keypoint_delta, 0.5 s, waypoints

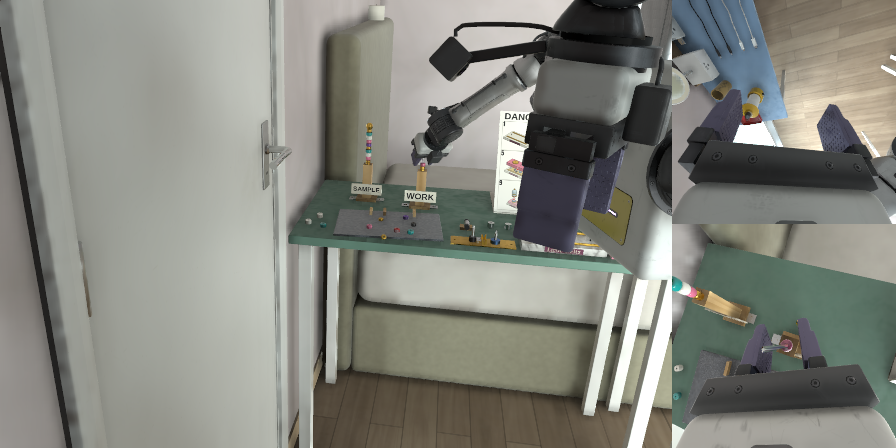R 255 452 1692, -20 68 71, 96 0 27, 34. L 170 147 416, -6 100 -1, 57 4 82, 94. Camera 598, 1 36 93, 100 -2 0

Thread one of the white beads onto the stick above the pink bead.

R506497435487499490484499499 L500500500
